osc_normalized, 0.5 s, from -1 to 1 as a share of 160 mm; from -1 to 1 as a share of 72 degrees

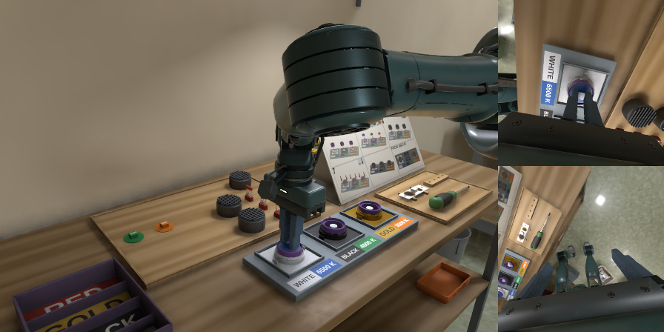R 399 -119 312, 0 0 -100, 0 -100 0, 110. L 136 492 55, 0 0 -100, 70 71 0, 12. Base. Camera -494 521 447, 93 7 -37, 8 -100 1

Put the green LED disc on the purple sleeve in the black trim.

[0.000, 0.000, 0.000, 0.000, 0.000, 0.000, -1.00, 0.001, 0.003, 0.030, 0.000, 0.000, 0.000, 0.51, 0.000, 0.000, 0.000]
